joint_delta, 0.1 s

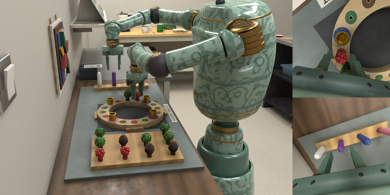R joints 105 61 -106 94 -116 95 99, 502 -374 137, 0 0 -100, -100 8 0, 48. L joints 78 -10 -89 76 105 -109 -103, 405 -127 61, 0 0 -100, 69 73 0, 48. Torso joints 307. Base. Camera 564 1165 557, -14 -92 -36, -99 16 0

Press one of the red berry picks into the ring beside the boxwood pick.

R500500500500500500500500 L500500500499501499500500 B500500500
